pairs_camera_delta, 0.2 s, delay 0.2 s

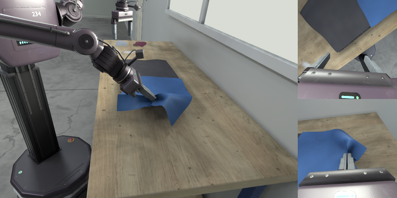R 11 -8 655, 69 54 48, 16 53 -83, 2. L -141 -342 977, -8 85 52, -57 39 -73, 110. Camera 442, 7 -85 -52

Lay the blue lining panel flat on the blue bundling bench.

R: position x=+4 y=+46 z=-74 grip=+3 | L: position x=+0 y=+0 z=+0 rotation rx=+0.0 ry=+0.0 rz=-0.1
